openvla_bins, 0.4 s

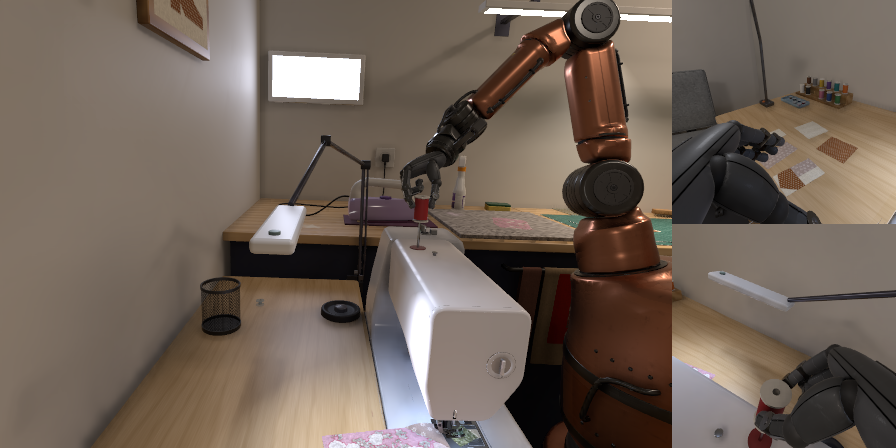R 156 -39 724, -1 93 -36, -100 -3 -7, 13, tips 13 22 104, 12 56 105, 5 38 53, -9 36 47. L 350 163 331, -75 60 28, 26 -11 96, 81, tips 13 10 103, 18 -89 104, 3 -89 105, -11 -90 102. Camera 1171, 4 -98 -22

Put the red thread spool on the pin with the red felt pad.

127 150 132 128 128 128 0 128 128 128 128 128 128 128 128 128 128 128 128 128 128 128 128 128 128 255 128 128 128 128 128 128 128 128 128 128 128 128
